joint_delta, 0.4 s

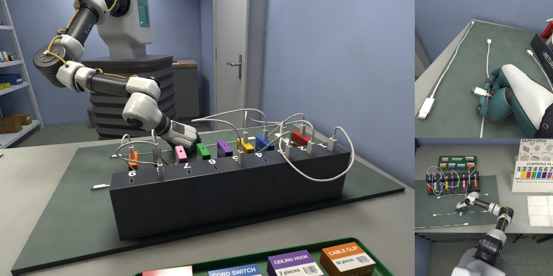R joints -9 51 91 92 -55 -25, 368 -373 9, -13 45 -88, 95 32 2, 3, tips 18 33 107, 18 59 108, 7 43 66, -10 40 58, -21 39 53. Torso joints 437. Base. Camera 633 -1041 347, -25 89 -39, 96 27 -2

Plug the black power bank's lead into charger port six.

R491518518509508515497t501509496i501492497m500501497r500501499l500501498
